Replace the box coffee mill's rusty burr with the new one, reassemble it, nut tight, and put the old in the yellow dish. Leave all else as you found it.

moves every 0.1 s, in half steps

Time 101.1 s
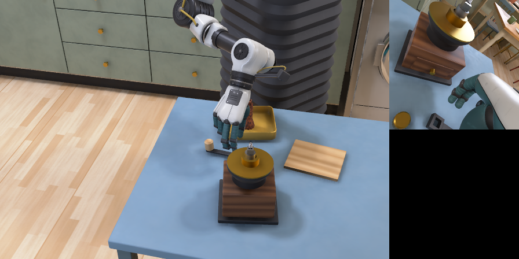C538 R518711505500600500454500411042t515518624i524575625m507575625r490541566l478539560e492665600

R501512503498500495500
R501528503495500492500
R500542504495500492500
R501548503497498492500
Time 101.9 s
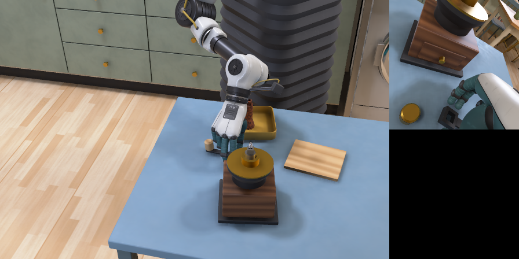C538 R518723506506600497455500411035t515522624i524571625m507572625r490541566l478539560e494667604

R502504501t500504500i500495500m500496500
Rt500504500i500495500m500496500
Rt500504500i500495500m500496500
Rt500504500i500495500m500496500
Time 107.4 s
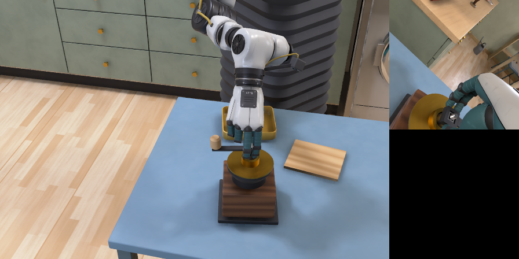C538 R523684465497600500490499401025t515526624i524565626m506566625r490543556l478542551e506654565

Rt500495500i500508500m500507500r500499502l500499501
Rt500495500r500497503l501498505
Rt500498500m500503500r500498506l500499503
Rr500499504l501499505
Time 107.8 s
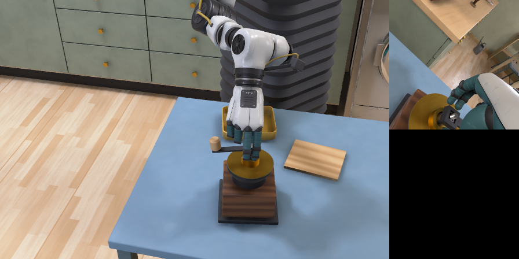C538 R523684465497600500489499401036t514521624i524572626m506572625r490540560l478541555e506654565

R501484503t501499500i500501500m500501500l501499504
R501464503r500500502
R502444507m500501500r500500502l500499502
R502436516501496498500r500500502
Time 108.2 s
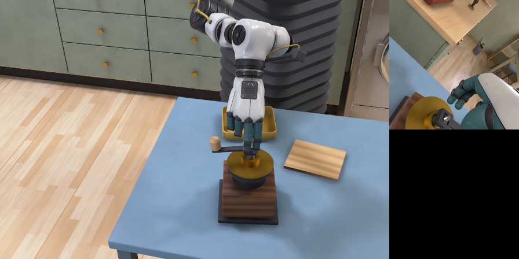C538 R523677465497600500490499401037t515521624i524573626m506573625r490540563l479539559e505652564

R508452533501488498500r500500502l500500501
R514482557500478500500r500500502
R520518576500466500500
R523546590501454498500r500500501
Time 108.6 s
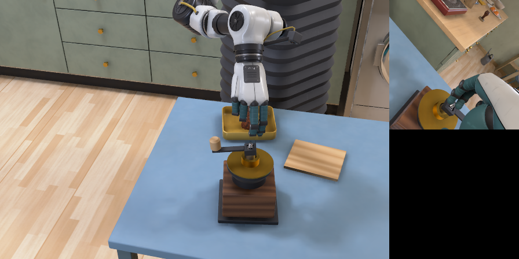C538 R526676476497600499507499400038t515521624i524573626m506573625r490540565l478539559e494651569

R527568596503446497500
R526580594503444497500
R526588587501446496500
R524596582501448496500
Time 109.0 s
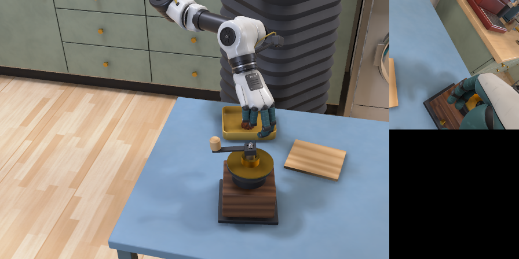C538 R531692494499600499543500410038t515521624i524573626m506573625r490540566l478539559e477647582

R520592570501458498500
R516584553501468498500
R511568537501480498500
R507548520501490498500
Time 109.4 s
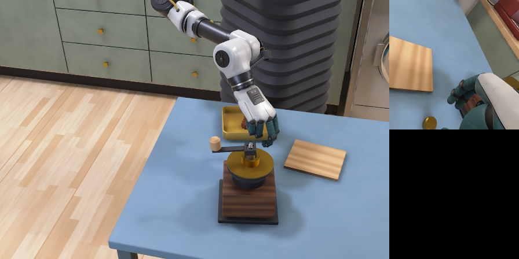C538 R534708504500600500560500420038t515521624i524573626m506573625r490540566l478539559e477652591

R503530510
R503512503
hold
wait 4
R503498499
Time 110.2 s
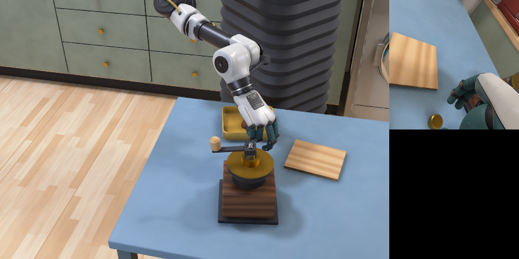C538 R534711505500600500560500420038t515521624i524573626m506573625r490540566l478539559e479654593

hold
hold
hold
R504514501
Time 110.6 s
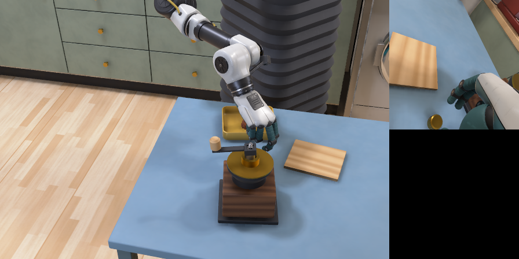C538 R534711504500600500560500420038t515521624i524573626m506573625r490540566l478539559e480654593

R504532501
R503546503
R501548503
R500540500
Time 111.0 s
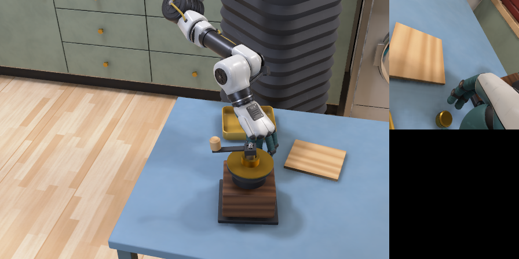C538 R534721505500600500560500420038t515521624i524573626m506573625r490540566l478539559e485659595

R500526500t500505500i500494500m500495500
R502516501
R502510501t500505500i500494500m500495500
R502504501t500504500i500494500m500495500
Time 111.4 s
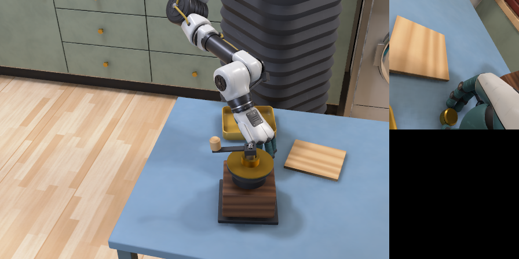C538 R534724504500600500560500420026t516526624i524566626m506568625r490540566l478539559e488661595

Rt499504500i500494500m500495500
Rt499504500i499493500m500495500
Rt500499500i499498500m500495500
Rt500499500m500495500
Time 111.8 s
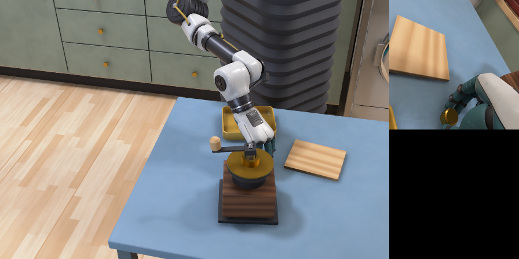C538 R534724504500600500560500420021t515526625i524562626m506562626r490540566l478539559e488661596

Rt501505499i500495499m500499499
Rt501513497i500493498m500498498r500501498l500500498
Rt501515496i499492498m500497498r500500497l501500497
Rr500500497
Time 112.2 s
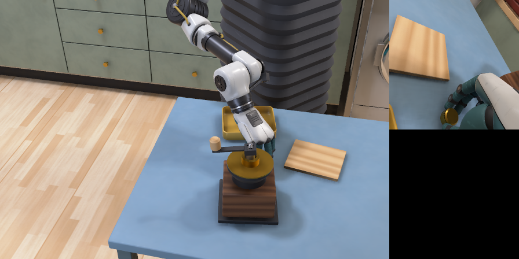C538 R534724504500600500560500420018t514528624i524561626m506562625r490540563l479539557e488661596

R502486501m500495498r500500497l501501497
R503468499499498502500i498492497r500500497
R499444491499494502500t502512497r500500497l500500498
R495418479502488501500r500500497l500500498
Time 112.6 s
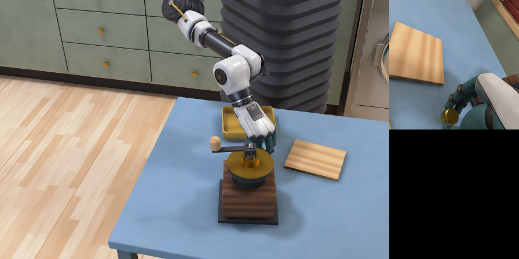C538 R534717503500600500562500422018t514528624i524561626m506562625r490540560l479540554e485659594

R492400465502480501500t502513497i499491497l500500498
R489392451500470500500t502514496r500501498l500501498
R487396441500462500500t502516496i498490497m500494498l500501498
R484398431500458500500t502517495m500493497r500501498
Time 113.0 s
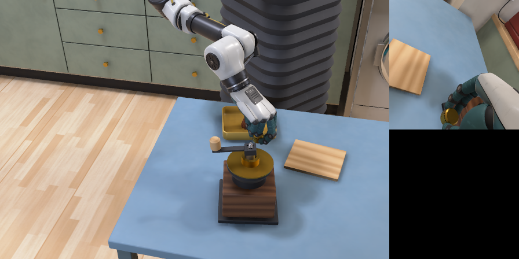C538 R531697493499600500578500437018t514529624i524561626m506562625r490541557l478541552e476644581

R483402429502456501500r499501499l500501499
R483406427500456500500r499501499
R485414430501458498500r499502499
R486422432500462500500
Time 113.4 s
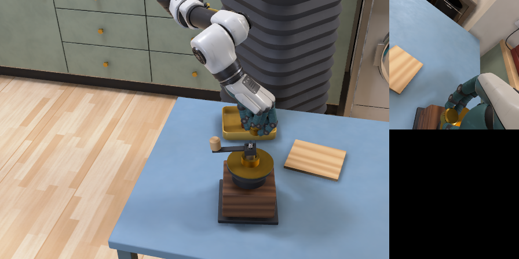C538 R527680478500600500592500462018t514529624i524561626m507562625r490542556l478542551e484638565

R486430437500466500500
R488440444500474500500
R487452450500480500500
R490472464499486502500
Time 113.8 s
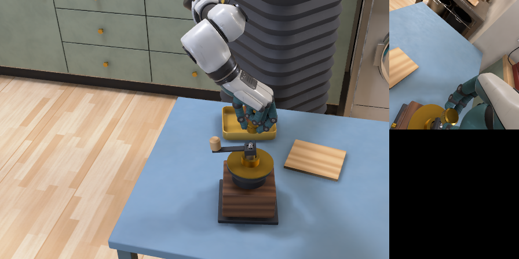C538 R524670467501600500598500479018t514529624i524561626m507562625r489543556l478542551e502632549

R495486479499492502500
R498494493
Rt503514496i498491497m499494498
R500496504t503512497i498492497m499496498
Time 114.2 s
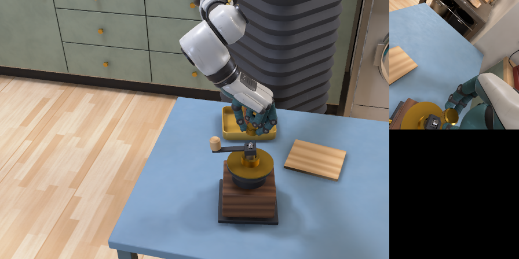C538 R523669464500600500598500481018t515529624i524561626m506561625r489543556l478542551e508627545

hold
hold
Rm500496499
hold
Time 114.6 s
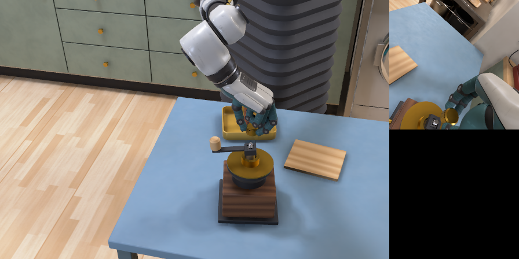C538 R524669464500600500598500481018t515529624i524562626m506561625r489543556l478542551e508627545

R500494506
R499494508
Rt501513497i499491498
Rm500495498
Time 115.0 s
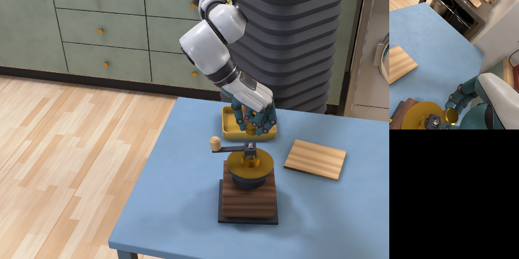C538 R523669465500600500598500481018t515529624i524562626m506562625r489543556l478542551e507627545

Ri499490497
Rt501514496
R502504505
R502518505
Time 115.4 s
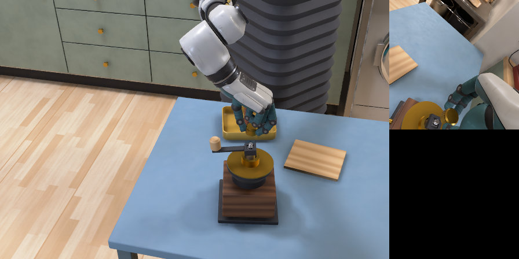C538 R523670465500600500598500481018t514529624i525560626m506561625r489543556l478542551e507627545

R500530506
R500532504t503515496
R500526504
R502518505
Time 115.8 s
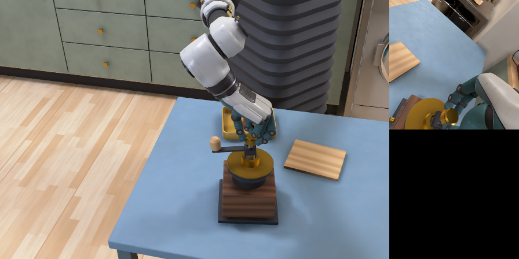C538 R523677465500600500598500481018t514529624i525561626m506561625r489543556l478542551e509629545

R500510506
R500506506
R500502504
Rt503516496i497490497m500494498
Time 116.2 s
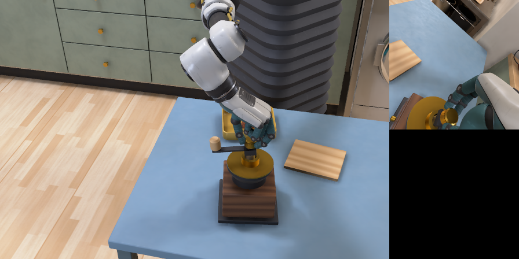C538 R523679465500600500598500481018t515528624i525561626m506561625r489543556l478542551e509629545

hold
Rt502517495
hold
R500496504499504502500
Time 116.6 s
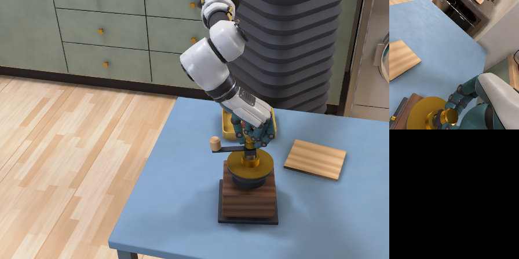C538 R523679465500600500598500481018t515528625i524561626m506561625r489543556l478542551e509629545

R500498504499522502500
R500498504499542502500
R499496504500564500500
R500498504500580500500
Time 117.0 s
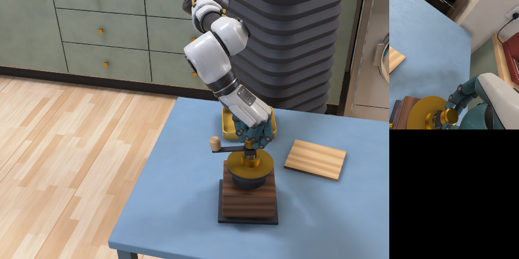C538 R523679465499600501587501450018t515529624i524561626m506561625r489543556l478542551e501636552

R500498504498588499500
R502496505498590499500
R502498505498590499500
R503498503500594500500
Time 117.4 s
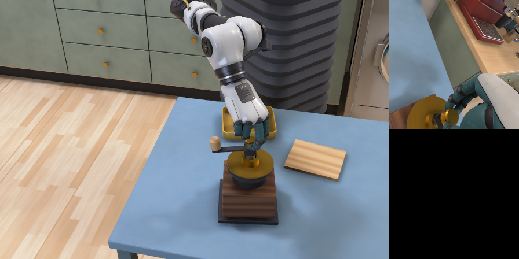C538 R523679465500600500543500410018t514529624i524561626m506562625r489543556l478542551e493643562

R503498503499600502500
R503498503499608502500
R503498503499614502500
R503498503499618502500
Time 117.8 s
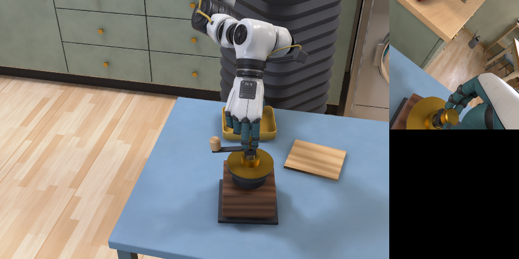C538 R523679465500600500470500404018t513529624i524561626m506562625r489543556l478542551e506653564

R502498505501618503500
R502498505502618501500
R503498503502614501500
R502498505501608503500
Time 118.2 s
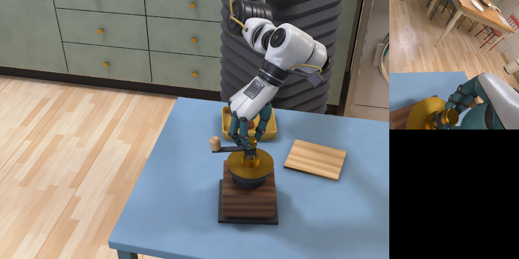C538 R523679465500600500411500453017t513529624i524561626m506562625r489543556l478542551e529650556

R504496506501594503500t505516495
R504498506502578501500t504511497i499492498m500495498
R504498506502556501500t501503499i500498499m500498499
R504496506502532501500t499499500i500501500m500501500
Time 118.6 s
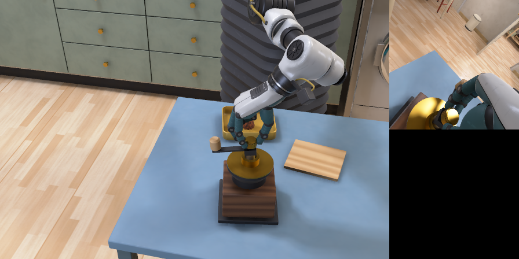C538 R523679465499600499400499500019t513528624i525562626m506563626r489543556l478542551e541637547

R505496504502492501500t500497500i499503500m500503500
R503496503503454499500t500495500i499506500m500505500
R500498504503426499500t501492500i500512499m500510499r500499502l500500503
R500496506500412500500t501495500i500511498m500510499r500498506l500499504
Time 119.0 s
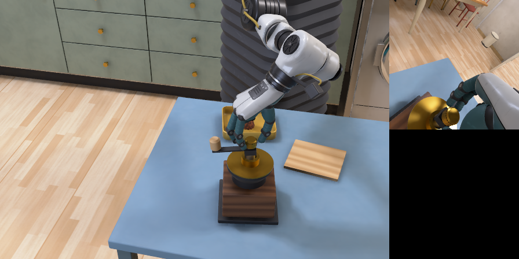C538 R523679465499600501405500467034t514522624i524571626m506571625r490542557l478542553e537643551

R500496506500402500500i500505499m500505500r500499504l501498506
R500496504500390500500t501500500i500499500m501500500r501497504l501499503
R501494503501384498500r501498504l500500502
R501494503501382498500m500498500l500500502
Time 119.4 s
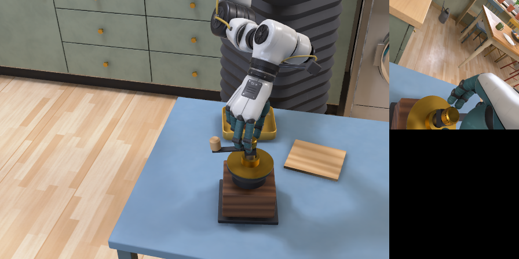C538 R523679465499600501453500412037t515521624i524573625m507573625r491539564l478540557e519654561

R502494501501382498500r500500502
R502496501501382498500r499501502l501499502
R501494503501388498500
R499494502499398497500r500501501
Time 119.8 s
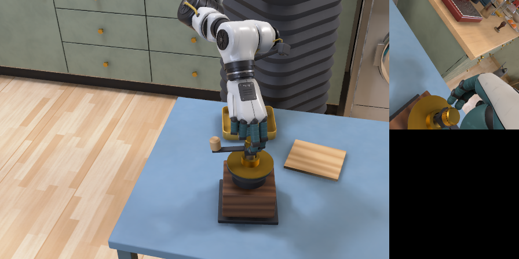C538 R523679465498600501529501404036t515521624i524572625m506572625r490540566l479539559e497648564

R499494502500406496500
R500494500501410496500
R500494500503412499500
R500496500501412498500t500505500i500495500m500495500
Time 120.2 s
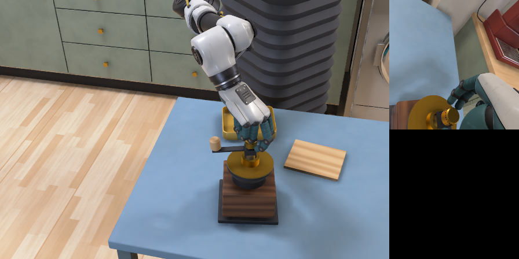C538 R523679465498600501579502439036t515521624i524572625m506572625r490540566l479539559e495640558

R502496501501418498500
R504494501501432498500i500495500m500495500
R503494503500450500500t500504500i500495500m500495500
R502494505500468500500t500504500i500495500m500495500
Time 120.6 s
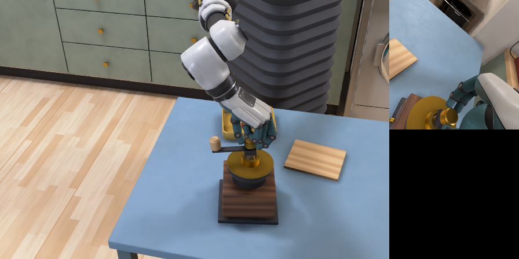C538 R523679465499600500597501477024t515526624i524565625m506565625r490540566l479539559e507631547

Rt500499500i500495500m500495500
Ri500495500m500495500
Rm500495500
Rt501507499i499497499m500498499
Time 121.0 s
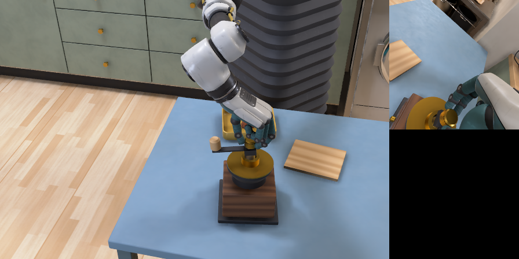C538 R524679465500600500598501481022t515524624i524561626m506560626r490540566l479539559e510629545

R498496506500502500500t501513498i499495498m500497498r500500497l500500498
R498496506500520500500t502518495i498493497m500494496
R498496506499542502500t501516496r500500497l501500497
R500496506499566502500t502516496i498490497m500492497r500500497
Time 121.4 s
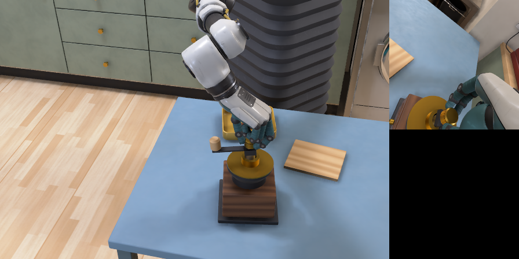C538 R523679465499600501593501463018t514528624i524562625m506561625r490540563l479539557e505633549

R500496506498580499500r500500497l501501498
R502496505498588499500r500500497l500500498
R502496505498590499500
R502496505498592499500r500500497l500500498
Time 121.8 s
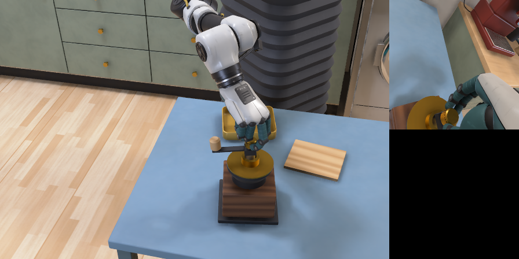C538 R523679465499600501557501418018t513528624i524561626m506562625r491540560l479539554e493641560

R502496505498596499500
R502496505500600500500
R503496503499608502500t505515496m499490496r499501499l500501498
R503496503499614502500
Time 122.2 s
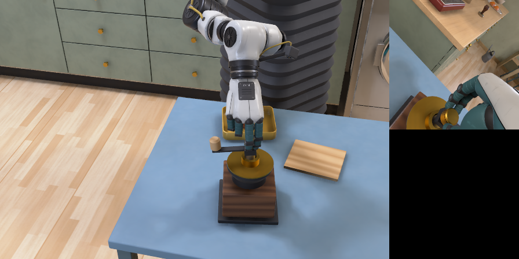C538 R523679465500600500490500400018t513529624i524561626m506562625r490540557l479540552e501651564

R502496505499618502500
R502496505499620502500r500501499l500501499
R503496503501620503500
R505496504501616503500
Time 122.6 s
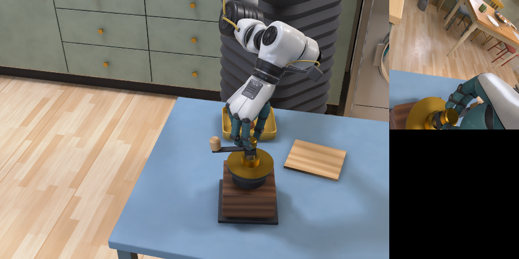C538 R523679465500600500421500438018t514528624i524561626m506561625r490541556l478542551e524653559

R505496504501608503500r500502499
R505496504499594502500
R505496504499578502500t502511498i499493498m500494498r500501500
R505496504500556500500t501503499i500498499m500498499r500499500
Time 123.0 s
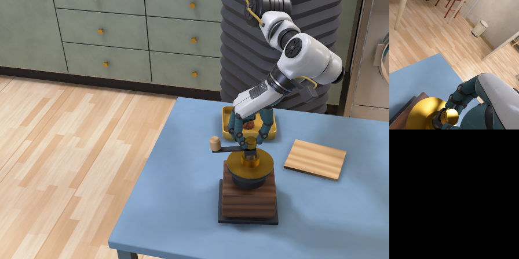C538 R523679465499600500400499494018t514528624i524561626m506561626r490543556l478542551e540640549

R505494504502530501500t500499500i500502500m500501500
R505496504502490501500t501497500i500504500m500503500r500499500
R503496503502454501500t501495500i499506500m500506500r500499501l500500501
R500496504500426500500t501493500i499510499m500510499r500500503l500499501
